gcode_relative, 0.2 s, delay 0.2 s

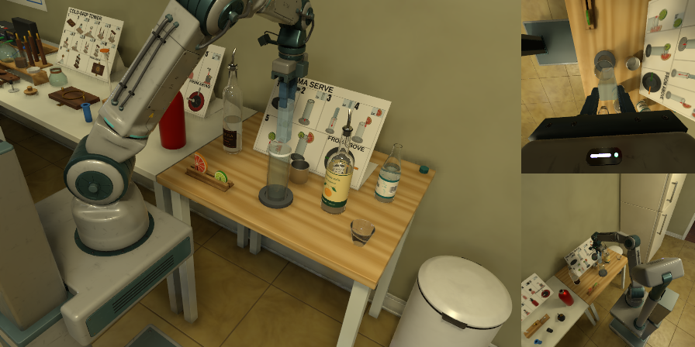R 565 -117 329, 1 0 -100, 100 4 1, 33. Base. Camera -302 -602 774, 69 44 -57, 57 -82 4

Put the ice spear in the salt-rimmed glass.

G91 G1 X-0.3 Y0.0 Z-0.1 A0.0 B0.0 C0.0 S20.2
